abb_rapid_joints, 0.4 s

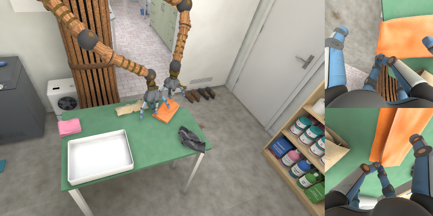R joints -36 53 -96 40 46 -54 86, 516 370 888, 32 9 -94, 93 15 33, 0, tips 0 -9 181, 115 0 177, 0 5 182, -115 0 177. L joints 86 73 -144 96 57 -42 -155, 377 545 886, 0 -1 -100, 99 -15 0, 0, tips 0 9 182, 115 0 177, -6 -4 181, -123 0 175. Torso joints 675. Base. Camera 1378 15 1860, -64 30 -70, 34 94 9
T_ROB_R: MoveAbsJ [-35.7,53.3,-95.7,39.7,45.8,-53.6,86.1], vmax, fine, tool0;
T_ROB_R: g_MoveTo 0.0;
T_ROB_R: Set_thumb [0.0,-8.6,181.2];
T_ROB_R: Set_index [115.4,0.0,177.0];
T_ROB_R: Set_middle [0.0,5.4,181.6];
T_ROB_R: Set_ring [-115.3,0.1,177.1];
T_ROB_L: MoveAbsJ [85.7,73.3,-143.6,95.9,57.2,-42.2,-155.2], vmax, fine, tool0;
T_ROB_L: g_MoveTo 0.0;
T_ROB_L: Set_thumb [0.0,9.4,182.2];
T_ROB_L: Set_index [115.4,0.2,176.9];
T_ROB_L: Set_middle [-6.0,-3.8,180.8];
T_ROB_L: Set_ring [-122.6,0.1,175.0];
Set_torso [674.5];
Set_base [0.0,0.0,0.0];

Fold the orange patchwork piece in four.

T_ROB_R: MoveAbsJ [-37.2,52.3,-95.1,37.5,46.4,-53.7,85.2], vmax, fine, tool0;
T_ROB_R: Set_thumb [0.0,12.4,168.4];
T_ROB_R: Set_index [115.4,0.0,176.9];
T_ROB_R: Set_middle [0.1,-22.7,164.7];
T_ROB_R: Set_ring [-115.9,0.1,176.9];
T_ROB_L: MoveAbsJ [86.2,71.9,-144.8,95.6,54.3,-41.8,-154.2], vmax, fine, tool0;
T_ROB_L: Set_thumb [0.0,-13.5,168.8];
T_ROB_L: Set_index [115.5,0.2,176.9];
T_ROB_L: Set_middle [-0.2,22.6,164.3];
T_ROB_L: Set_ring [-128.7,0.1,170.6];
